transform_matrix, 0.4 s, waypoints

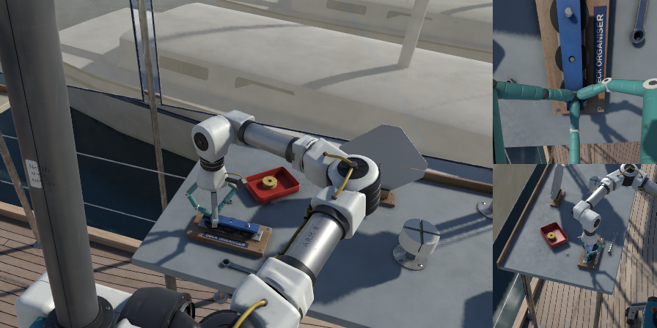R 539 -5 30, 0 0 -100, -82 57 0, 7, tips 0 -9 165, 9 5 167, -10 5 167. Camera -216 -291 855, 77 20 -61, 28 -96 4
matrix: -0.566 -0.824 0.000 0.539 -0.824 0.566 0.004 -0.005 -0.004 0.002 -1.000 0.030; gripper: 0.007; thumb: 0.000 -0.009 0.165; index: 0.009 0.005 0.167; middle: -0.010 0.005 0.167

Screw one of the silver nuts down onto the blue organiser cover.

matrix: -0.992 -0.128 -0.004 0.539 -0.128 0.992 0.007 -0.005 0.003 0.007 -1.000 0.029; gripper: 0.000; thumb: 0.000 -0.007 0.165; index: 0.004 0.002 0.164; middle: -0.005 0.003 0.164
